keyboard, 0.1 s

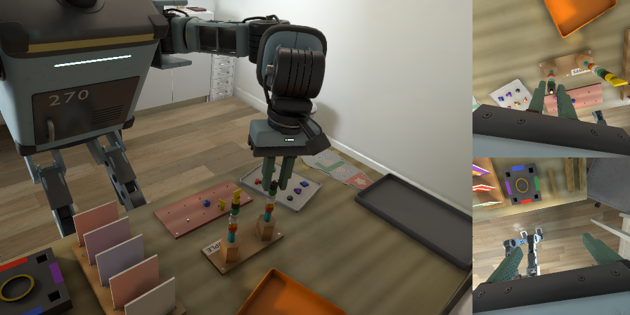R -455 234 370, 0 100 0, -74 0 -67, 110. L 106 362 480, 0 100 0, -98 0 -21, 21. Base. Camera 507, 5 55 84, 100 -9 0

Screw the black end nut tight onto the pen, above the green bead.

L> q3 z7
